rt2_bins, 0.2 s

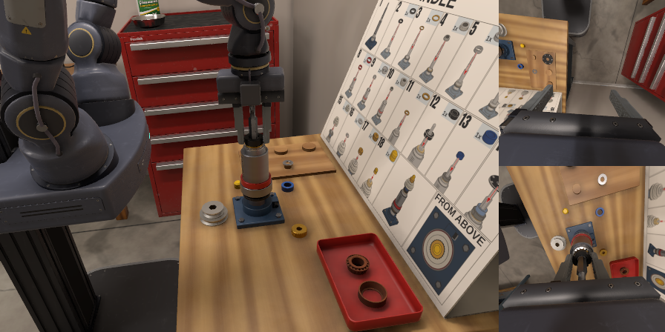R 414 -226 177, 0 0 -100, 99 -17 0, 35. L 452 184 342, 0 0 -100, 0 100 0, 110. Base. Camera 337 -831 481, 9 85 -52, 99 -14 -5

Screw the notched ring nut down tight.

0 128 128 128 128 128 47 255 128 128 128 128 128 128 0 128 128 128
